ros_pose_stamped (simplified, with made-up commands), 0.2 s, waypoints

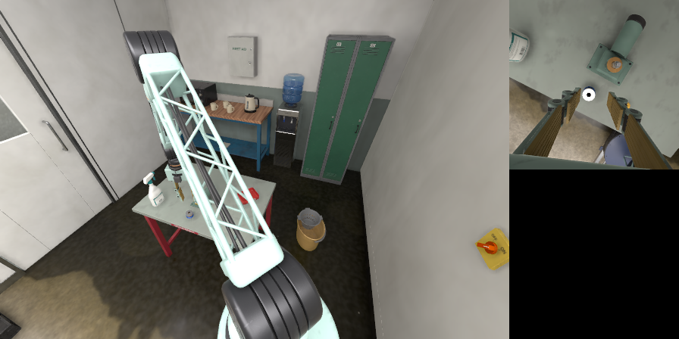R 663 -473 145, 0 -1 -100, -93 -36 1, 62. Camera 10 130 981, 28 -73 -62, -93 -36 0
pose: {position: {x: 0.6631, y: -0.4728, z: 0.1451}, orientation: {x: 0.826, y: -0.564, z: 0.002, w: 0.004}}
gripper: {position: 0.0623}

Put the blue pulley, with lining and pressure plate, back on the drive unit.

pose: {position: {x: 0.6656, y: -0.4500, z: 0.1030}, orientation: {x: 0.826, y: -0.563, z: -0.001, w: 0.001}}
